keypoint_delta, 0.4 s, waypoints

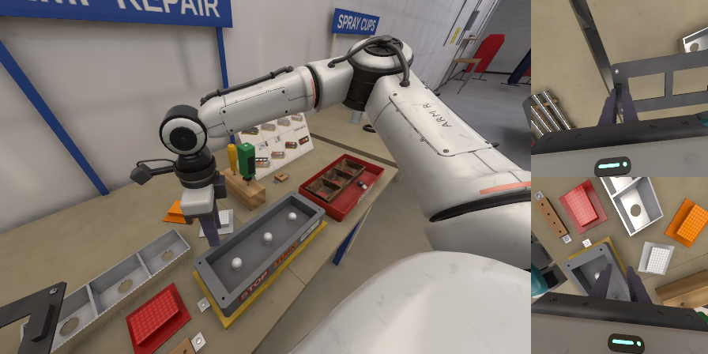R -121 364 257, 0 100 0, -16 0 99, 35. L -607 309 -104, 0 100 0, 85 0 53, 11. Base. Camera 474, 0 61 80, 100 0 0

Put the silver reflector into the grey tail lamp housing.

R402508480475499501525499498 L499500500493500494512500506 B500500500
